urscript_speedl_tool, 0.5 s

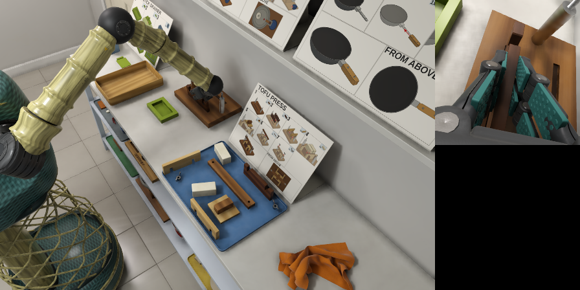R -107 1099 1354, -37 69 62, 80 -12 59, 14. Base. Camera 1187, 0 73 68, 100 1 0

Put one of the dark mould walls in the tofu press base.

speedl(in_tool([-0.006, 0.005, 0.003, 0.13, 0.00, 0.14]), a=5)
rq_move(255)
set_base([0.000, 0.000, 0.000])
